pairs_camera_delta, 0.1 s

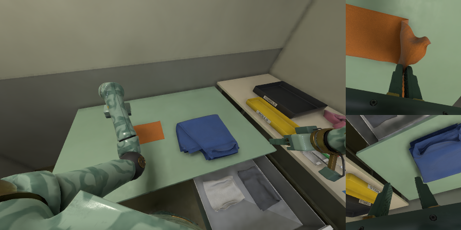R 410 100 442, -4 21 98, -100 6 -5, 44. L -272 36 621, -14 60 78, -96 12 -26, 6. Base. Head 15 46. Camera 1415, 0 -69 -72

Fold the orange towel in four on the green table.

L: position x=+23 y=-7 z=+2 rotation rx=+0.0 ry=-0.7 rz=+0.7 grip=-1 | base forward=+0 left=+0 turn_left=+0.0
